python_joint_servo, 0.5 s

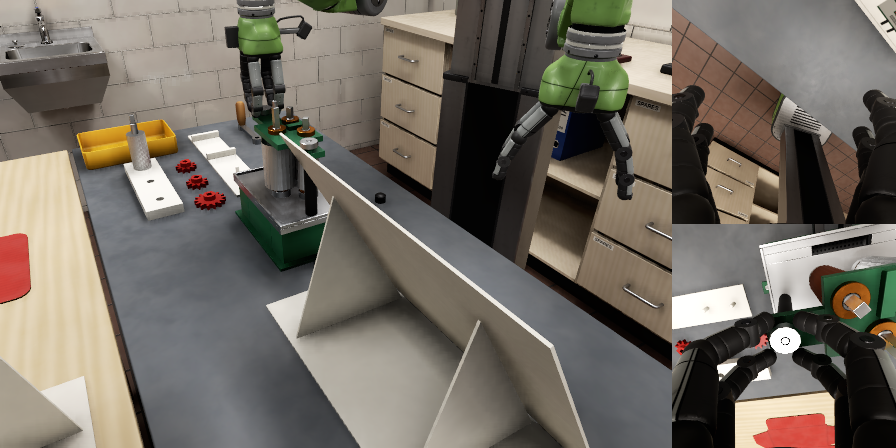R joints -5 -9 75 48 117 151 61, 518 -163 1061, 0 -1 -100, 48 88 0, 15, tips 18 -15 147, 18 16 146, -18 15 147, -18 -15 146. L joints 20 -17 75 60 107 162 -164, 456 336 1060, 0 0 -100, 32 -95 0, 126, tips 18 74 147, 18 -74 147, -18 -74 147, -18 74 147. Torso joints 837. Base. Camera 1089 503 1345, -64 -56 -52, -65 76 -1
right.servo_j([-0.082, -0.151, 1.305, 0.835, 2.045, 2.631, 1.056])
right.gripper.move(0.015)
right.move_thumb(0.018, -0.015, 0.147)
right.move_index(0.018, 0.016, 0.146)
right.move_middle(-0.018, 0.015, 0.147)
right.move_ring(-0.018, -0.015, 0.146)
left.servo_j([0.355, -0.299, 1.302, 1.051, 1.873, 2.833, -2.870])
left.gripper.move(0.126)
left.move_thumb(0.018, 0.074, 0.147)
left.move_index(0.018, -0.074, 0.147)
left.move_middle(-0.018, -0.074, 0.147)
left.move_ring(-0.018, 0.074, 0.147)
torso.move(0.837)
base.move(0.000, 0.000, 0.000)

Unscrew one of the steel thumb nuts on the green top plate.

right.servo_j([-0.080, -0.144, 1.293, 0.842, 2.037, 2.644, 2.150])
right.gripper.move(0.014)
right.move_thumb(0.019, -0.015, 0.147)
right.move_index(0.018, 0.016, 0.147)
right.move_ring(-0.018, -0.016, 0.146)
left.servo_j([0.355, -0.299, 1.301, 1.052, 1.874, 2.832, -2.869])
